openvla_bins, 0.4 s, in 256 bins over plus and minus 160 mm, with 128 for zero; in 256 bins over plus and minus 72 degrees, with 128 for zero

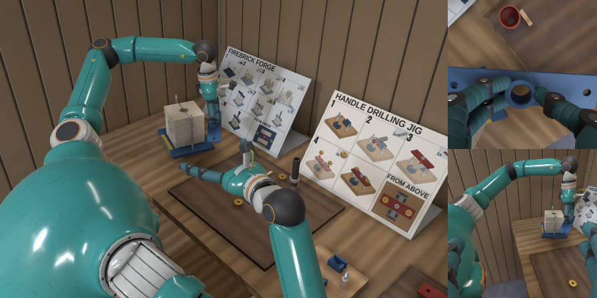R -16 18 911, -51 -37 78, 86 -28 43, 126, tips 0 -75 146, 12 74 147, -12 74 147. L -31 -94 1382, 11 82 57, 1 57 -82, 23, tips 0 20 144, 12 -20 146, -12 -20 146. Base. Camera 895, 0 -82 -57

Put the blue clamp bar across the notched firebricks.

128 128 128 128 128 128 255 128 128 128 128 128 128 128 128 128 83 83 169 127 112 117 17 128 128 128 128 128 128 128 128 128 128 128 128
